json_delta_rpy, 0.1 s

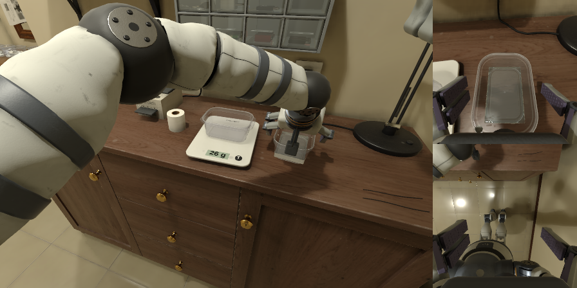R 325 -113 336, 0 0 -100, 0 -100 0, 120. L 646 -15 53, 66 -5 -75, -8 -100 0, 120. Camera 142 29 361, 76 27 -60, 34 -94 0

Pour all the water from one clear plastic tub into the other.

{"left": {"position": {"x": 1.3, "y": 0.1, "z": -4.1}, "rotation": {"roll": 0.1, "pitch": -0.1, "yaw": 0.0}, "grip": 0.69}}
